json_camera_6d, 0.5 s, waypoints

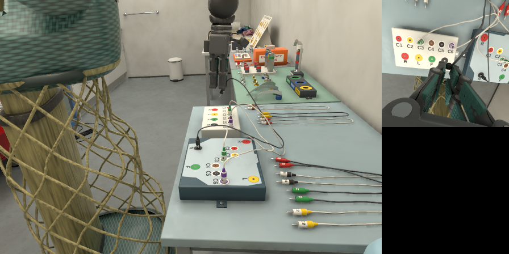R 88 -143 827, -2 93 37, -25 36 -90, 11. Base. Camera 424, -7 -90 -43
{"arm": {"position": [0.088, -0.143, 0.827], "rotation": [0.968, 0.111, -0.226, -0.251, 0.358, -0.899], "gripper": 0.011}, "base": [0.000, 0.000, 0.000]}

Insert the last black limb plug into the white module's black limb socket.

{"arm": {"position": [0.054, -0.098, 0.849], "rotation": [0.889, -0.077, -0.450, -0.386, 0.402, -0.830], "gripper": 0.006}, "base": [0.000, 0.000, -0.001]}
